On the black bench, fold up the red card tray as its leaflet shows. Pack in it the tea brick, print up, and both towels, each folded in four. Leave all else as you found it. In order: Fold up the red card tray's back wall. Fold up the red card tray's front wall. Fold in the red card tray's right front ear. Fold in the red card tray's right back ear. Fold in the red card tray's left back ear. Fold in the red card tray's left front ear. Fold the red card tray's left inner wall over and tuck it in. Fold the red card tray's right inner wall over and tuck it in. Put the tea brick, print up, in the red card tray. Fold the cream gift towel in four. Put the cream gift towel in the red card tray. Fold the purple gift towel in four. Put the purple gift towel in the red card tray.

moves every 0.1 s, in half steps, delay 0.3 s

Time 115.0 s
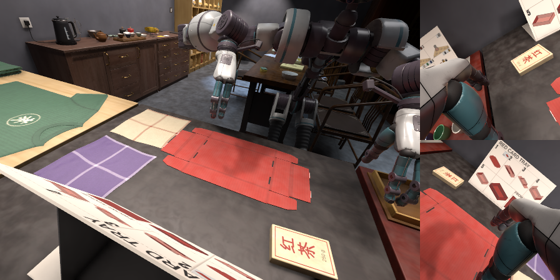C534 R519564403500600499475500403119t521486652i530630654m506630655e478529533 L617574337501600500524499597119t522514652i530370654m506370654e733554376

hold
B500499499
B498495498
B496489496
B494483494
B492478492
B491474490
B489470488
B488466487
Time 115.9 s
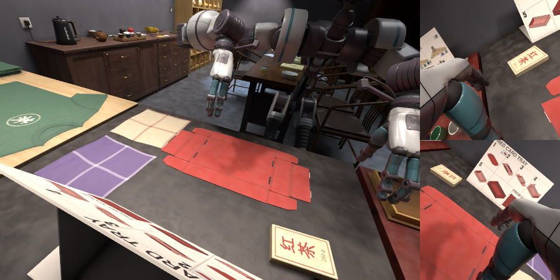C534 R514564407500600500474500404119t521486652i530630654m506630655e473529539 L611574340500600501525499597119t522514652i530370654m506370654e725554378

B487463486
B486462485
B486461484
B486460484
B486461485
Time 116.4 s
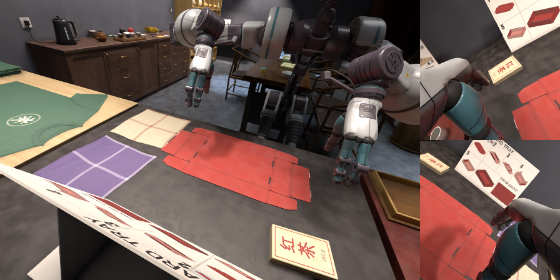C534 R495564423500600500470500405119t521486652i530630654m506630655e459529557 L589574351501600501529499596119t522514652i530370654m506370654e704554385

B486462486
B487464486
B488467487
B490471488
B491475490
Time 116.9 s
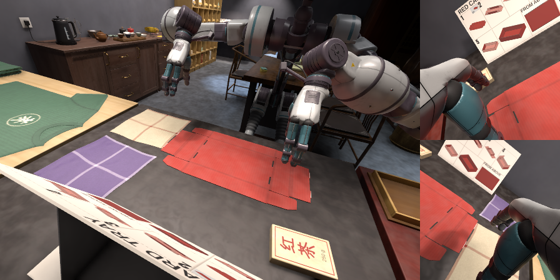C534 R473564444500600499465499406119t521486652i530630654m506630655e445529579 L563574367501600500534499594119t522514652i530370654m506370654e680554394

B493480492
B494485495
B497490497
hold
hold
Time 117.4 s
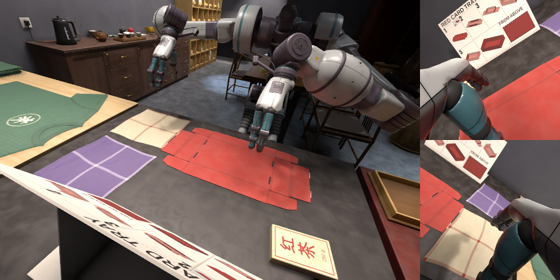C534 R459564458500600499461499408119t521486652i530630654m506630655e437530593 L546574378501600500538499593119t522514652i530370654m506370654e666554400

hold
hold
hold
hold
hold
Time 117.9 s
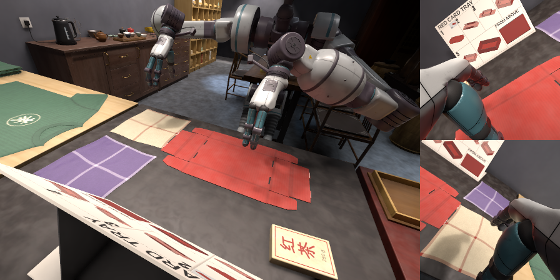C534 R457564459500600500461500408119t521486652i530630654m506630655e436529594 L545574379501600500538499592119t522514652i530370654m506370654e665554401

hold
hold
Rm500499500
Ri497500500m500482500
Ri494500500m500450485
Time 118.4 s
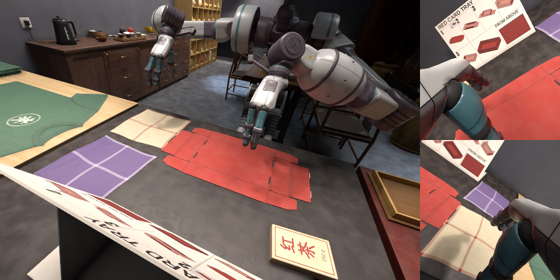C534 R457564459500600499461500408119t521486652i530630654m506630655e436529594 L545574379501600500538499592119t522514652i530370654m506370654e665554401

Ri493500499m502434457
Ri495500499m503448443
Rm503476457
hold
Rm500499494
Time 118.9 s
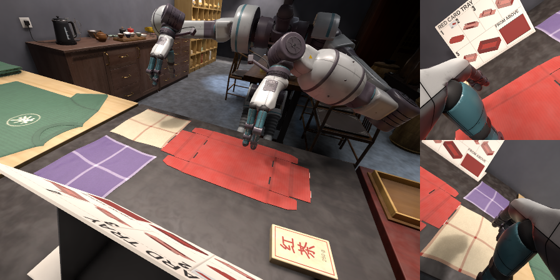C534 R457564460500600499461500408092t521486652i523629653m507567625e436529594 L545574379501600500538499592119t522514652i530370654m506370654e665554401

hold
Rm500500499
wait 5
Re500514500
Re502532494
Re502544492
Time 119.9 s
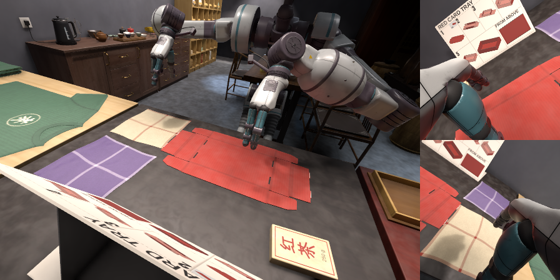C534 R457564460500600499461500408086t521486652i522629653m509555593e436529594 L545574379501600500538499592119t522514652i530370654m506370654e665554401

Re505546486
Re505550486
Re507552484
Re507554484
R502498494t500503501i499490502e503538480 L500500500500502500500t500498501i500502501m500503500
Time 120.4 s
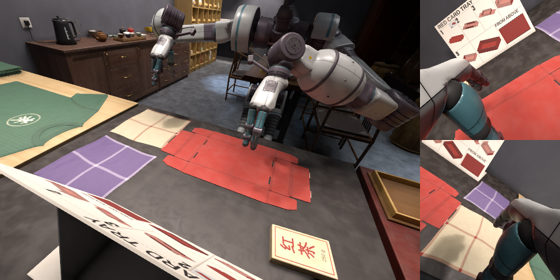C534 R457563459500600499461499408086t521486652i522629653m509555593e437540591 L545573379501600500538499592119t522514652i530370654m506370654e665554401

R509500478t500506501i499487502e491504472 L502506500500506500500t500494501i500506501m500506500
R516500465t500509501i500485501e486490457 L502508498500510500500t500491501i500509501m500509500
R520502455502500500500t500510500i500488500e489522437 L504512498500512500500t500490501i500510500m500510500
R522504451t500510500i500489500e500562418 L504512498500514500500t500490500i500510500m500511500
R523504447t500510500i500490496e504570410 L504514498500514500500t499490500i500510500m500511500
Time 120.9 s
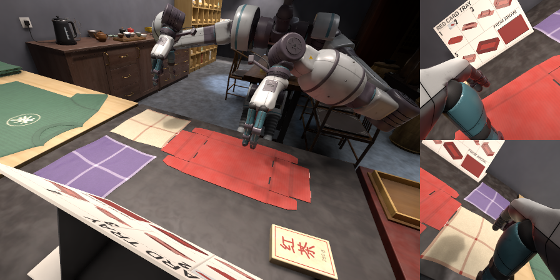C534 R459564456500600500461500408073t522493653i521616654m509555593e436546585 L545574379501600500542499591110t522507653i530377655m506376654e666555401

R527504439t500510500i501490490e505554404 L504514498500518502500t499489500i500510500m500511500
R534506428502500500500t500510500i502491486e501538400 L506518500500520502500t500497500i500501500m500501500
R538510420t500510495i503491485 L508518500500522502500t501486500i500508500m500504500
R538510420502498500500t501511487i501496492 L508520498500524500500t500499500i500502500
R538514422t502511484i501497496 L506522498502524500500i500499500m500501500
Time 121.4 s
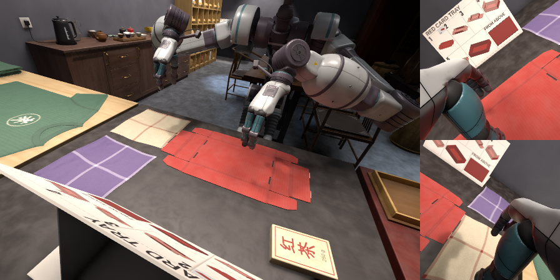C534 R465565442501600501461501408047t522508653i523597644m509555593e436559562 L546578379501600500554500584081t521493653i530392655m506391654e671556403

R538514422502500500500 L504520498502524502500t500503500i500499500m500502500
R538516424t501504492 L506520498500522502500i500501500
R540516424500500500500t500501499i500499499 L506520498500524502500
R540518426500500500500t500505499i501494498m500500497 L506520500500524500500
R540518426t500501498i500499500m500500499 L506520498500524500500
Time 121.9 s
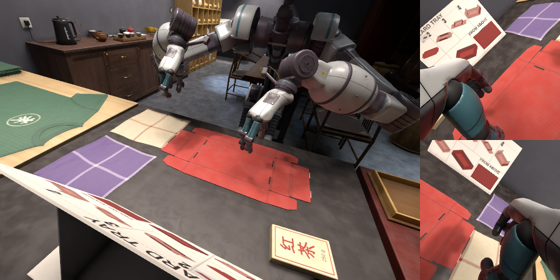C534 R475568422501600503461504408030t524523636i525591635m509555593e442568536 L547583379501600500570499571076t521490654i530393655m506394654e677557405

R538520428502500500500t500501499i500499500 L506520498500522502500
R540520428t500499498i499503501m500500502 L506520498500522502500
R539520430502498498500t500500499m500500501 L506520498500524502500
R539524432502498498500i500502500 L506520498502524500500
R537526432502500498500 L506520498502524500500e516496503
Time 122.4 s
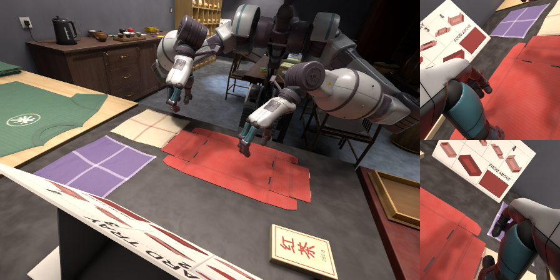C534 R485573403502600505461505408026t524525634i525589635m509555592e450573515 L549588379501600499583500556075t522490654i530394655m506394654e682558407

R539532432504500498500 L506520500500522500500e514496503
R539534432504500498500 L506520498500522502500
R541538434504500498500 L506520498500524502500
R541544434502500498500 L506520498500524500500
R539546436502500498500e540504452 L506520500500524500500
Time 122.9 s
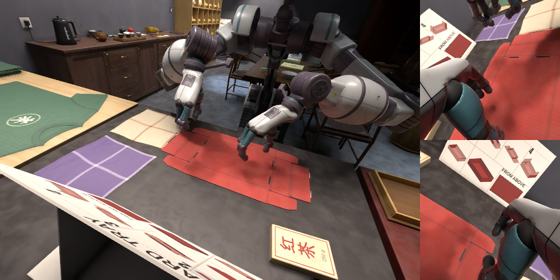C534 R496581385504599510462511408027t524525633i525591635m509555593e459575499 L550594378500600500594500535075t522490654i530394655m506394654e685558408

R539550436504500498500e540504454 L506520498500522500500
R539550438504500498500 L506520498500522500500
R539552442504500498500 L506520498502522500500
R535546448 L504516498502520500500
R528538459500500500500 L504514498500516500500
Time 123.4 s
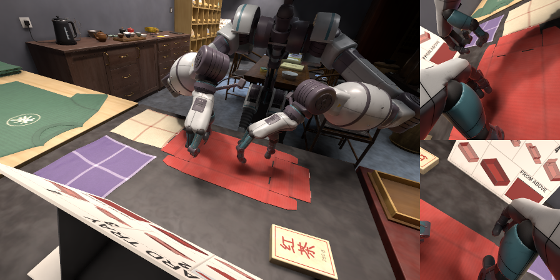C534 R505592370506599514462515409027t524525633i525591635m509555593e470577486 L551598378500600499598500517075t522490654i530394655m506394654e686559408

R521528471500500500500 L502510500500512500500
R511514485
R504506494 L500502500500502500500
hold
hold
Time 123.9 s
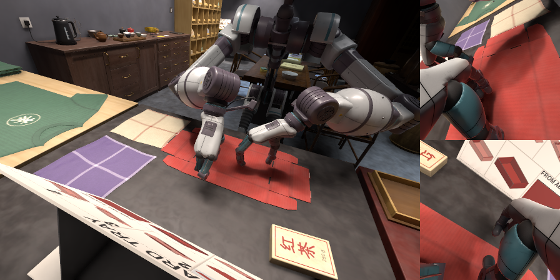C534 R512600361506598516462517409027t524525633i525591635m509555593e478578478 L552601378500600500600500504075t522490654i530394655m506394654e686560409

hold
R500506500
R500510500 L500504500
R500516500 L500506500
R500518500 L500508500
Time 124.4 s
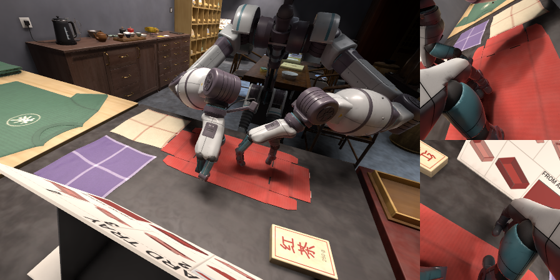C534 R512600361506599516462517409027t524525633i525591635m509555593e478578479 L552602378500600500600500504075t522490654i530394655m506394654e686560409

R500520500 L500508500
R500518500 L500508500
R500516500 L500506500
R500512500 L500504500
hold
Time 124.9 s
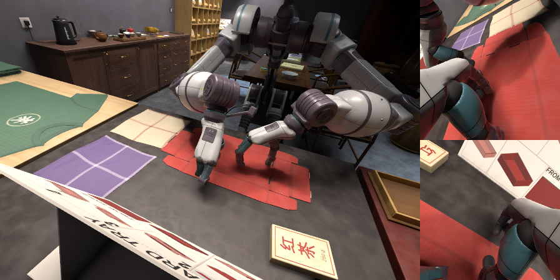C534 R511605361506599516462517409027t524525633i525591635m509555593e479580480 L552603378500600500600500504075t522490654i530394655m506394654e686560409

L500502500
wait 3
L500502500
L500508500
L500514500
L500516500
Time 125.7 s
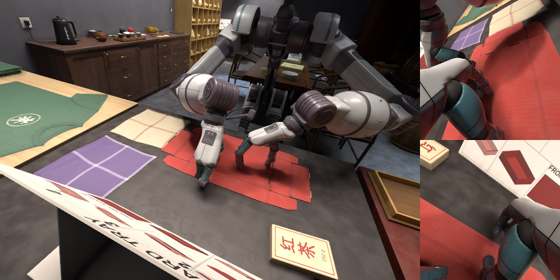C534 R511606361506599516462517409027t524525633i525591635m509555593e479581480 L552604378500600500600500504075t522490654i530394655m506394654e686561409

L500516500
hold
Lt500495500i500503500m500502500
L500514500t500490500i500506500m500503500
Lt500489500m500504500
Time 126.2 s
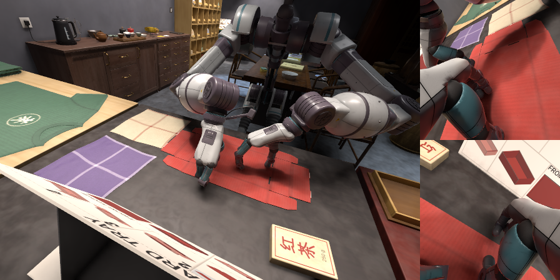C534 R512606361506599515462517409027t524525633i525591635m509555593e479581480 L552605378500600500600500505075t521490653i530395655m506395654e685561409

hold
Lt500492500i500504500m500501500
Lt500495500i500502500m500499500
Lt500497500i500501500m500498500
Lt500499500i500499500
R498504498 Lm500498500
R498506498 Lt500499500
hold
R500506498 Lt501500500
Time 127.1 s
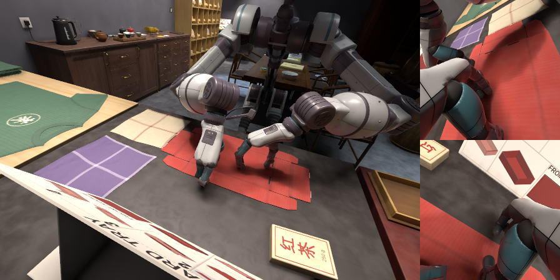C534 R512606361506599515462517409027t524525633i525591635m509555593e479581480 L552605378501600500600499505071t521488653i530397655m506396654e685561409

R500506498 Li500498500
R500508498
hold
R500506498
R500506498
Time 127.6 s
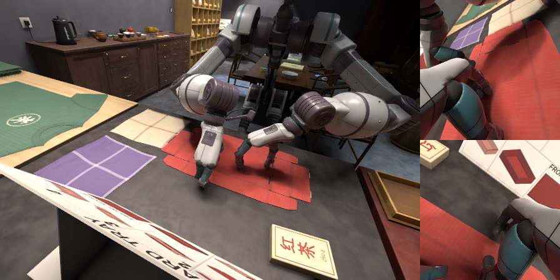C534 R511607361506599516462517409027t524525633i525591635m509555593e479581481 L552605378500600500600500504071t521488653i530397655m506396654e685561409

hold
R498506498
hold
R498506500
R500506498
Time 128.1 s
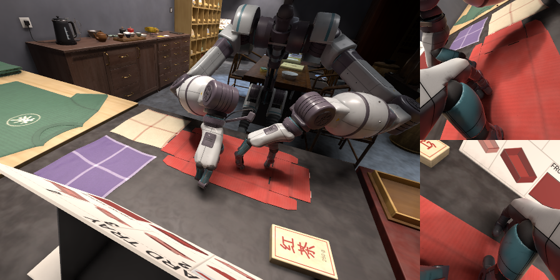C534 R512608361506599516462517409027t524525633i525591635m509555593e479582481 L552605378500600500600500504071t521488653i530397655m506396654e685561409

R500506498
R500506498
R500506500
R500508500502500498500
R500502498502500500500
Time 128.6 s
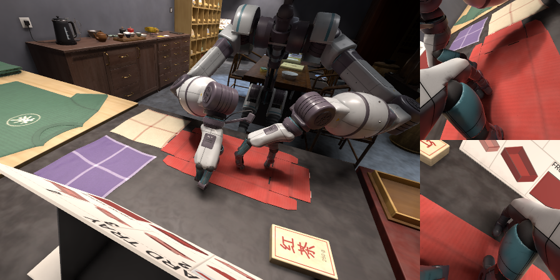C534 R511609361506599515462517409027t524525633i525591635m509555593e479582481 L552605378500600500600500504071t521488653i530397655m506396654e685561409

hold
R500502498500500500500i499500501
hold
hold
hold
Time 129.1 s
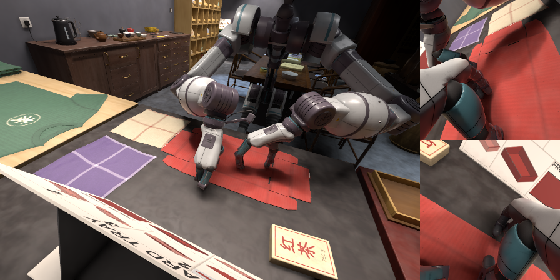C534 R512609361506599516462517409027t524525633i525591635m509555593e480582481 L552605378500600500600500504071t521488653i530397655m506396654e685561409

R498504500
R500504502i500500501
hold
R502504504
hold
R502506504
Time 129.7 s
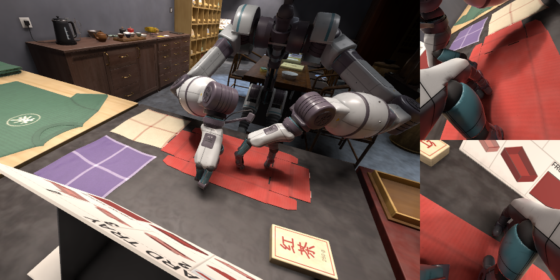C534 R512609361506599515462516409027t524525633i525591635m509555593e479582481 L552605378500600500600500504071t521488653i530397655m506395654e685561409

hold
R500506504
R500506504
R502504504
R502506504i499500500
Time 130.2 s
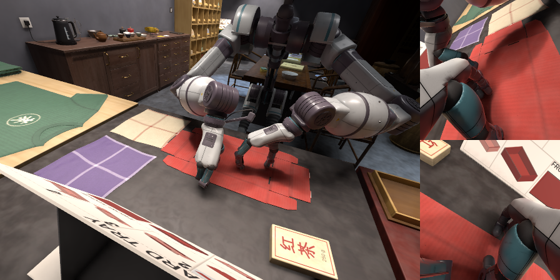C534 R512609362506599515462516409027t524525633i525591636m509555593e479583482 L552605378500600500600500504071t521488653i530397655m506395654e685561409

R502506504i500499499
R502506506
R502506506
Ri500496499
hold
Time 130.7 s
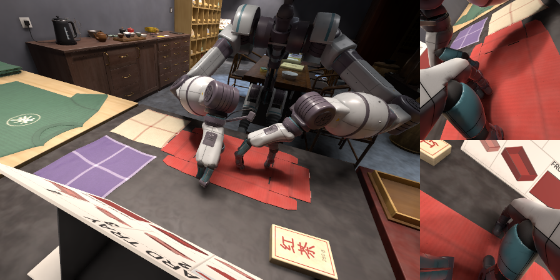C534 R513609363506599515462516409029t524525633i524594635m509555593e479583483 L552605378500600500600500504071t521488653i530397655m506395654e685561409

Ri500495499
Ri500494499
hold
Ri500493499
R502504504
R504500504i500493499
R504498504i500494499
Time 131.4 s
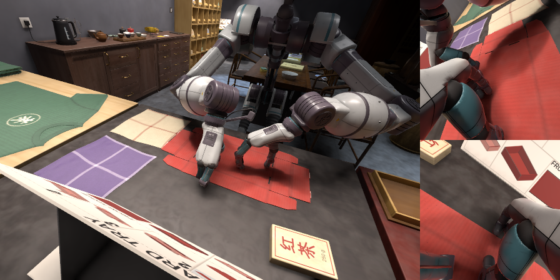C534 R512609364506599515462516409028t524525633i524593635m509555593e479583483 L552605378500600500600500504072t522489653i530397655m506396654e685561409

R502496502 Lt499499500
R502494500i501494499
R502492500
R504492502i501494498
R502492502
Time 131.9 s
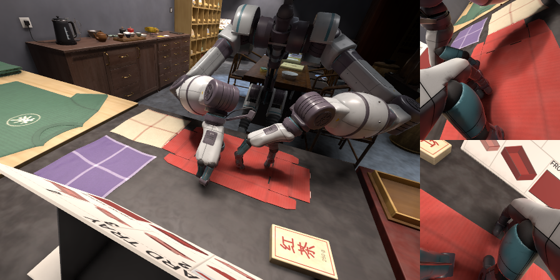C534 R512608364506599515462517409027t524525633i524591636m509555593e478583483 L552605378500600500600500504073t522489653i530396655m506396654e685561409

R500492502i500501500
R500492500i499504501
R502494500i499505501
R502494500
hold
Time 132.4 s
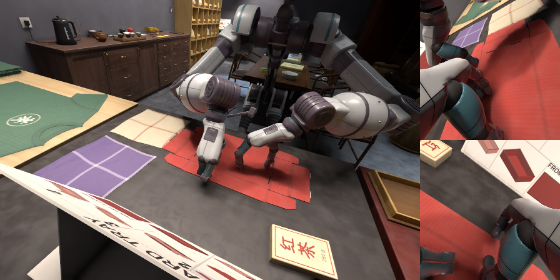C534 R513606365506599515462517409026t524525633i525588635m509555593e478582483 L552605378500600500600500504073t522489653i530396655m506395654e685561409

R498500498
hold
hold
hold
hold
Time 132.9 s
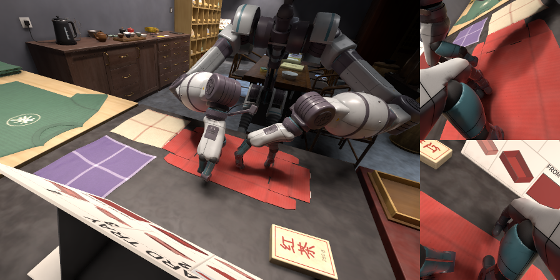C534 R513605365506599515462517409027t524525633i525591635m509555593e478582482 L552605378500600500600500504073t522489653i530396655m506395654e685561409

hold
R500504498
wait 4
L500520498
L500524498
L500526498500500498500
R498504496 L500528498
L500528498500500498500
L502530498500500496500
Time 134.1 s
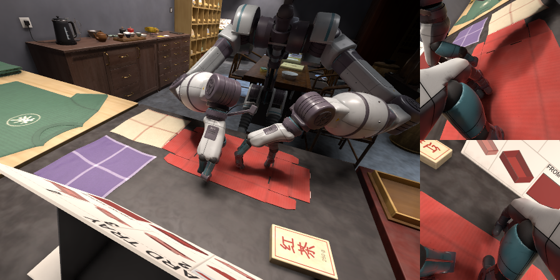C534 R513605365506599515462517409027t524525633i525591635m509555593e478582482 L552605378500600500600500504073t522489653i530396655m506396654e685561409

hold
L502530498500500494500
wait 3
R499504488502502500500
R497506482502504498500
R499510480502504498500
R499514486
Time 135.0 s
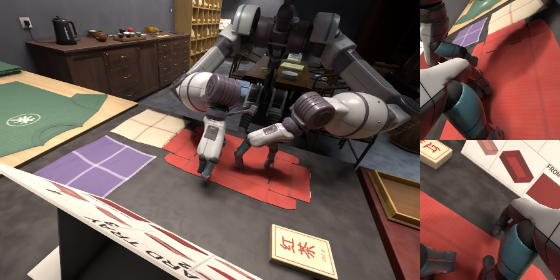C534 R513605365506599515462517409027t524525633i525591635m509555593e478582482 L552605378501600500600499504073t522490653i530396654m506396654e685562409

R500516490500502500500
R500516492
R500514494
hold
hold
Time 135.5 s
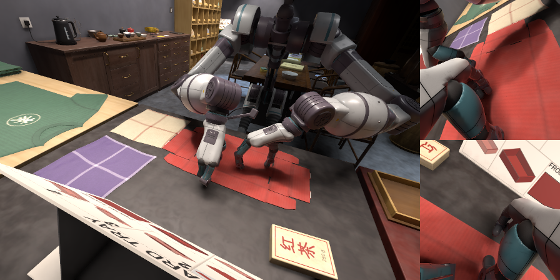C534 R513607362508598516460518410027t524525633i525591635m509555593e481582480 L552605378501600500600499504073t522490653i530396654m506396654e685562409

hold
hold
hold
hold
R498506494
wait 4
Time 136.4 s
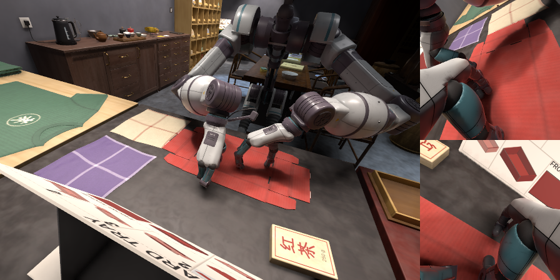C534 R513608362508598516460518410027t524525633i525591635m509555593e481582480 L552605378501600500600499504073t522490653i530396654m506396654e685562409

R498506498
hold
R498508496
R500508496
R500510496
hold
R498508496
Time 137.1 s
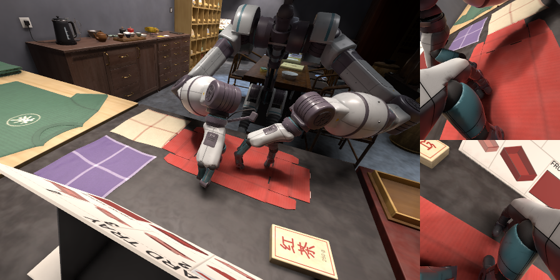C534 R513608362508598516460518410027t524525633i525591635m509555593e481583480 L552605378501600500600499504073t522490653i530396654m506396654e685562409

R498508498
R498510498
R498510498
R498504496
hold
